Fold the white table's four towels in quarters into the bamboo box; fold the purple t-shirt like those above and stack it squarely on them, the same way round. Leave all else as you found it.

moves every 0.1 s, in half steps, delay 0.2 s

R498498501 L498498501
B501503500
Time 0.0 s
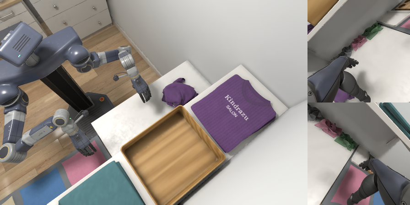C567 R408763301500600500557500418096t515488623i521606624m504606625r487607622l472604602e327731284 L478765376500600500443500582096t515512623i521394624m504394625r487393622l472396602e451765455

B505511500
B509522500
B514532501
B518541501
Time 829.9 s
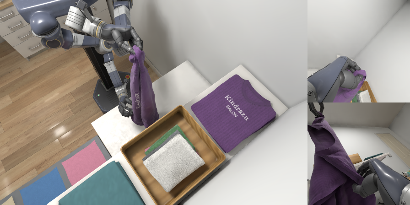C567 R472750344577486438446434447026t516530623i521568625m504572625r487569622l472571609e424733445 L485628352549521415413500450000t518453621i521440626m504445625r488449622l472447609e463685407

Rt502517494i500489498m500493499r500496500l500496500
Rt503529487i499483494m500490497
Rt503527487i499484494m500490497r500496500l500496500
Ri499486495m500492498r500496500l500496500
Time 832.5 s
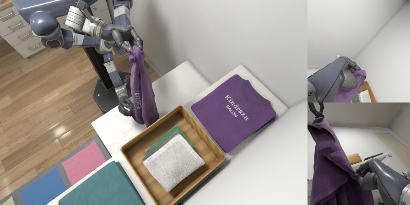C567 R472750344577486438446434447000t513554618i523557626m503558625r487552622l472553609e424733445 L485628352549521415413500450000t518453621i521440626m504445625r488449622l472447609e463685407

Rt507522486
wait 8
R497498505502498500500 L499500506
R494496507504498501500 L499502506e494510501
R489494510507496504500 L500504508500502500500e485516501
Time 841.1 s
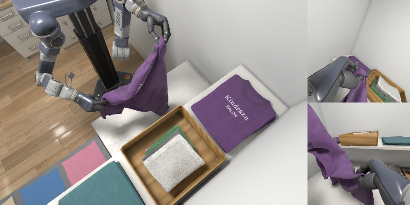C567 R433723347563572529559481421000t514556618i523558626m503560626r487551622l472553609e335739388 L509643375508548413401511496000t518454621i521440626m504445624r488449622l472447609e461695408

R512424470488494507500e497424419 L539498524505516495500
R513418470488496507500e503418422 L539498524505516495500
R515416471488496505500e511418429 L541498525505516495500
R517416473488494505500e520420437 L541498525505516495500
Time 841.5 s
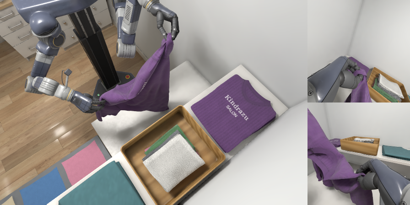C567 R435708340557578525563477426000t514556617i523558626m503560626r487551622l472553609e335723370 L517643380499552415402514510000t518454621i521440626m504446624r488449622l472447609e468690408

R516418477488494505500e521422448 L540496522503516495500
R517420481488496505500 L536498519503516495500
R514424483489498502500 L535500519503516495500
R514426485490500498500 L533498518503516495500
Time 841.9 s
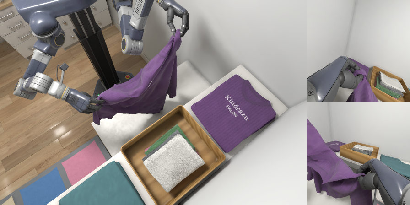C567 R439692334553582521567475430000t514556617i523558626m503560626r487551622l472553609e338709360 L524642384491555417404517521000t518454621i521440626m504446624r488449622l472447609e475686408

R514426485490502498500 L531500516501516494500
R514426487490502498500e519444480 L531500516501516494500
R513426489491502496500e518446484 L534502514501516494500
R515426489491502496500e520446486 L532502514501516494500
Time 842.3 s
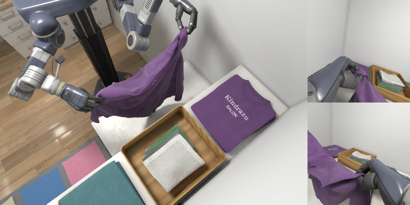C567 R442673329553584514567469433000t514556617i523558626m503560626r487551622l472553609e344693353 L532643387483558421409521535000t518454621i521440626m504446624r488449622l472447609e484682411

R515426491490502498500 L530504512501516494500
R515426491490502498500 L530504512501516494500
R516432494491502496500 L528504511501514496500
R513440497491502496500 L523504508501512496500
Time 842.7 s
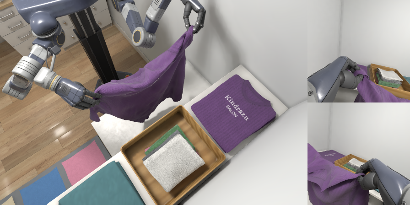C567 R446657326555583508566463434000t514556617i523558626m503560626r487551622l472553609e349681350 L539644389475561424415524547000t518454621i521440626m504446624r488449622l472447609e491679414

R509456498 L515502506501510496500
R504472499496500499500 L509500506500506498500
R500486502
hold
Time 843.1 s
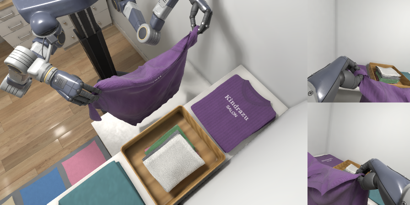C567 R449646325557582503564458436000t514556617i523558626m503560626r487551622l472553609e353675349 L543645391470562427420526555000t518454621i521440626m504446624r488449622l472447609e496678417

hold
hold
hold
hold
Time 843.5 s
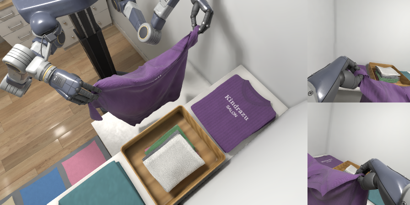C567 R449645325557582503564458436000t514556617i523558626m503560626r487551622l472553609e353674349 L543645391470562428421526555000t518454621i521440626m504446624r488449622l472447609e496678417

hold
hold
hold
hold
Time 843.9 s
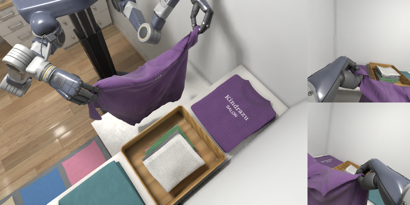C567 R449645324557582503564458436000t514556617i523558626m503560626r487551622l472553609e353674349 L543645391470562428421526555000t518454621i521440626m504446624r488449622l472447609e496678417

hold
hold
hold
hold
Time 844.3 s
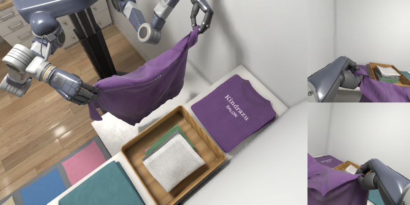C567 R449645324557582503564458436000t514556617i523558626m503560626r487551622l472553609e353675349 L543645391470562428421526555000t518454621i521440626m504446624r488449622l472447609e496678417

hold
hold
R501496504 L499508504500502500500
R504492507 L498518501500504502500
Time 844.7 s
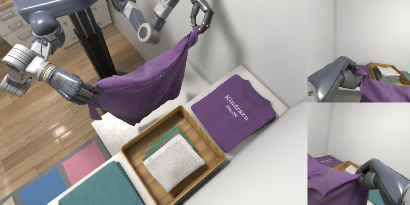C567 R449645325557582503564458436000t514556617i523558626m503560626r487551622l472553609e353675349 L543645391470562428421526555000t518454621i521440626m504446624r488449622l472447609e496678417

R508488510 L494536501497506503500
R511484513e517494496 L490552500497508505500e481532487
R515480516e529498493 L486566497499508506500e464520479
R517480516499500498500 L485574494498510508500e448506475
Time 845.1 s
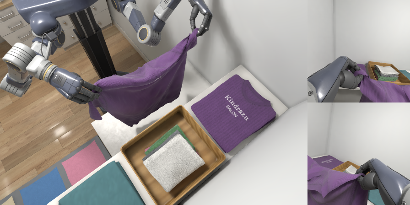C567 R450643326557582502564458436000t514556617i523558626m503560626r487551622l472553609e355673349 L542651390467561428422525557000t518454621i521440626m504446624r488449622l472447609e493682415

R517480516 L482576491498512508500e448500477
R517478516e528490496 L478574490498512508500e454506485
R516478518498500500500e536492495 L477574492498510508500e464514487
R516480518e530498495 L477574492498510508500e470520488
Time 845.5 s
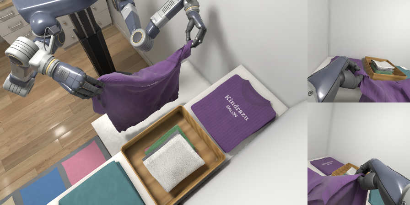C567 R454639328558582502564457436000t514556617i523558626m503560626r487551622l472553609e360671348 L538667388458557430425522563000t518453621i521440626m504446624r488449622l472447609e483684411

R517482516499500498500 L476570490498512508500e473522493
R517482516 L474570488499512506500e476528496
R515482516 L472568487499510506500e478532499
R515482516498500500500e527494500 L472566487496510507500e477532501
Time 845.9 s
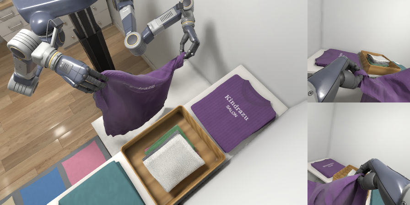C567 R458635332559581501563455437000t513556617i523558626m503560626r487551622l472553609e365669348 L533684385448553433430519569000t518453621i521440626m504446624r488449622l472447609e476689409

R514484518e533500498 L472566487498510508500e476536498
R515486516e529498499 L471566485498508508500e473534500
R515484516 L467564484498506508500
R514486518498500500500 L463564483501506506500
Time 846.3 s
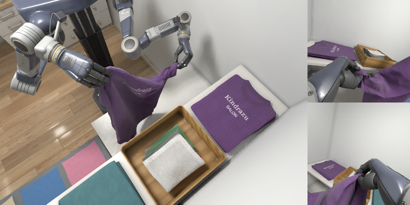C567 R461632335559581501563455437000t513556617i523558626m503560626r487551622l472553609e371667348 L526699382441549436434516573000t518453621i521440626m504446624r488449622l472447609e470696409

R512486517 L459562482501508506500
R513486515e529498501 L460560480498508508500
R515486516e531498501 L458560477498506508500
R517488516499500498500e524496502 L457560475501506506500
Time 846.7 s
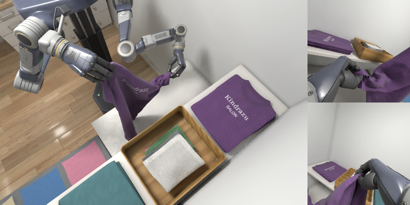C567 R464629337559581500563454437000t513556617i523558626m503560626r487551622l472553609e375665348 L518713377435545439437513577000t518453621i521440626m504446624r488449622l472447609e463703409

R513488515e518494502 L454558476501508506500
R511488515e520492503 L454556476499506506500
R511488513e514492503 L456550477499506506500
R509490513e512494503 L462542480501506506500
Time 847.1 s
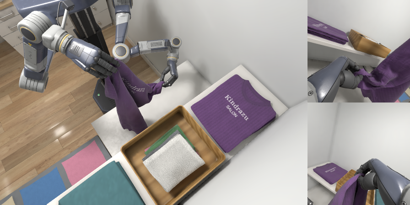C567 R468627340560580500563453438000t513556617i523558626m503560626r487551622l472553609e379664349 L508727371429541442441511580000t518453621i521440626m504446624r488449622l472447609e454708411

R507494512e508496502 L473528485
R504496509 L483516494500502502500t502471482
L492506498t501479489i498521491m500506497r500499500l500499501
Lt498497499i499509497m500499500r500493500l499494501
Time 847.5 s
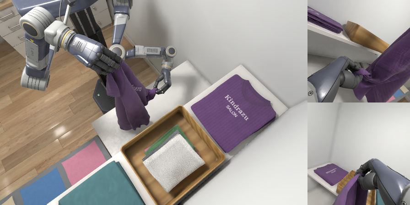C567 R470625342560580500562453437000t513556617i523558626m503560626r487551622l472553609e381663350 L501735366426538444443509582000t518453621i521440626m504446624r488449622l472447609e449711412

L501498504t497511503i500501499m500495501r500492500l500492500
Lt498513503i502500499m500494501r500492500
Lt498514503i501500499m500495501l501495500
Lt499507501m500498500
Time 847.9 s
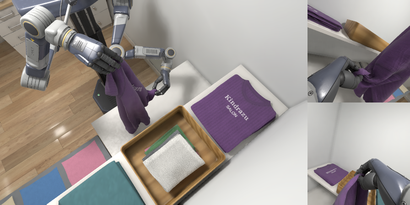C567 R470625342560580500562453438000t513556617i523558626m503560626r487551622l472553609e381662350 L500735366426537445443509582002t516459623i520441626m504443625r488443622l472441609e449711413

Lt500501500
Lt500501500i500497500m500498500r500497500l500497500
hold
L501500502t500504500i500495500m500496500r500495500l500496500
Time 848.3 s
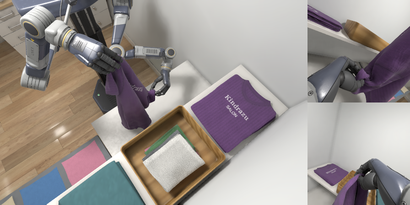C567 R470625342560580500562453438000t513556617i523558626m503560626r487551622l472553609e381663350 L500735366426537445443509582013t515468624i521440625m504440625r488440622l473437609e450711413

Lm500496500l500496500
L501498504
Lm500499500
Lt500503500i500497500m500497500r500497500l500497500
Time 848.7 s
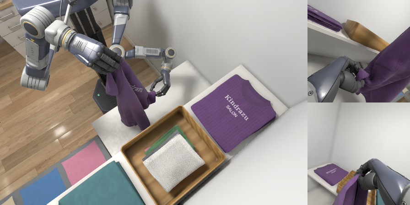C567 R470625342560580500562453438000t513556617i523558626m503560626r487551622l472553609e381663350 L501736366426537445443509582020t515471624i521436625m504436625r488435622l473433609e450711413

hold
hold
hold
Lt500503500i500497500m500497500r500497500l500497500
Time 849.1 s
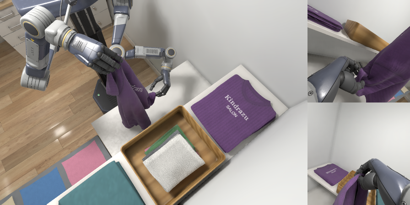C567 R470625342560580500562453438000t513556617i523558626m503560626r487551622l472553609e381663350 L501735366426537445443509582026t515474624i521433625m504432625r488432622l472430609e450711413

L501500504
hold
hold
Lt500504500i500497500m500497500r500497500l500497500
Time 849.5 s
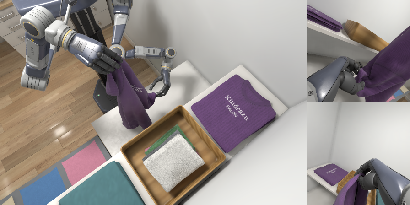C567 R470625342560580500562453438000t513556617i523558626m503560626r487551622l472553609e381663350 L501736367426537445443509582032t515476624i521430625m504429626r488429622l472427609e450711413

hold
L501498502
hold
Lt501503500i500497500m500497500r500497500l500497500
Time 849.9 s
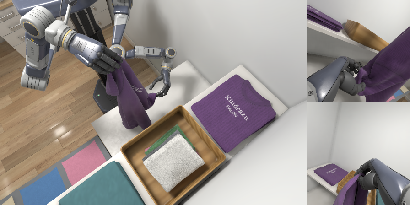C567 R470625342560580500562453438000t513556617i523558626m503560626r487551622l472553609e381663350 L501736367426537445443509582037t514479624i521427625m504427626r488427622l472425609e450711413

hold
L499498504
Lt500501500
Lt500503500i500497500m500497500r500497500l500497500
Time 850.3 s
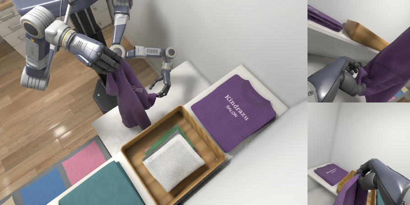C567 R470625342560580500562453438000t513556617i523558626m503560626r487551622l472553609e381663350 L501736367426537445443509582044t515482624i521424625m504424626r488423622l472421609e450711413

hold
L501500504
hold
L501498502
L503496505
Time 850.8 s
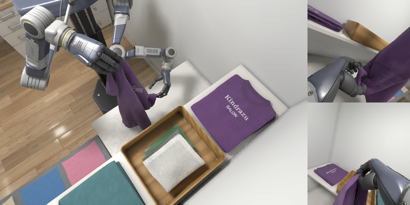C567 R470625342560580500562453438000t513556617i523558626m503560626r487551622l472553609e381663350 L501736367426537445443509582049t515485624i521421625m504421626r487421622l472419610e450711413

L507494512
L516490520
L522488528e528494495
R501496504 L529486534
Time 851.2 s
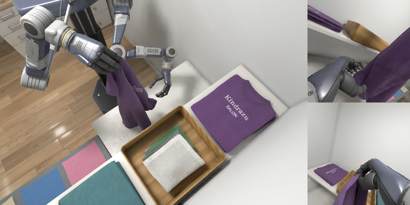C567 R470625342560580500562453438000t513556617i523558626m503560626r487551622l472553609e381663350 L502735368426537444443509582049t515485624i521421625m504421626r487421622l472419610e451711412

L532482537
L534482539
L532482539
L531484534e534530514
